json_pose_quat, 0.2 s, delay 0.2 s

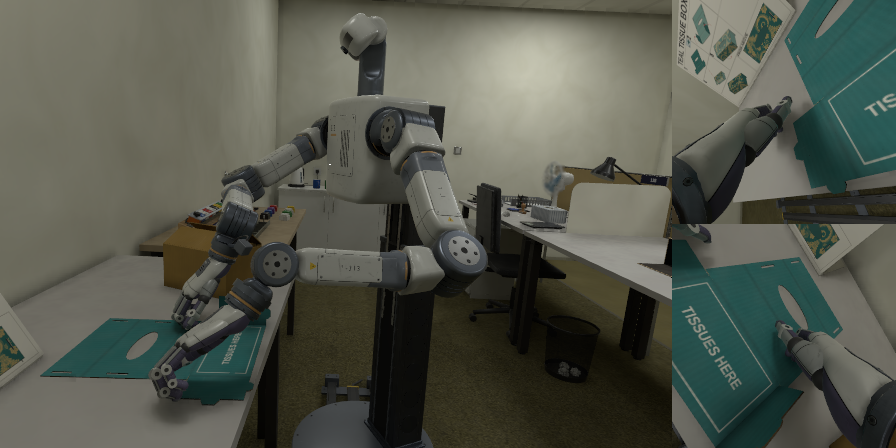R 491 178 10, -23 -2 -97, 97 4 -23, 0, tips 64 96 80, 23 80 105, 5 84 111, -13 78 106, -31 68 91. L 544 456 16, 7 33 -94, -98 21 0, 0, tips 64 -96 79, 23 -80 104, 5 -84 111, -13 -79 106, -32 -68 91. Base. Camera 612 1052 394, -41 -89 -18, -91 41 5
{"right": {"position": [0.491, 0.178, 0.010], "rotation": [0.079, -0.688, -0.716, 0.087], "gripper": 0.000, "thumb": [0.064, 0.096, 0.080], "index": [0.023, 0.080, 0.105], "middle": [0.005, 0.084, 0.111], "ring": [-0.013, 0.078, 0.106], "little": [-0.031, 0.068, 0.091]}, "left": {"position": [0.544, 0.456, 0.016], "rotation": [0.135, -0.620, 0.766, 0.107], "gripper": 0.000, "thumb": [0.064, -0.096, 0.079], "index": [0.023, -0.080, 0.104], "middle": [0.005, -0.084, 0.111], "ring": [-0.013, -0.079, 0.106], "little": [-0.032, -0.068, 0.091]}, "base": [0.000, 0.000, 0.000]}

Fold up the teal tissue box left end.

{"right": {"position": [0.490, 0.178, 0.002], "rotation": [0.088, -0.686, -0.716, 0.096], "middle": [0.006, 0.093, 0.114]}, "left": {"position": [0.541, 0.447, -0.005], "rotation": [0.137, -0.618, 0.766, 0.109], "index": [0.023, -0.081, 0.104], "middle": [0.005, -0.085, 0.112], "little": [-0.031, -0.069, 0.091]}}
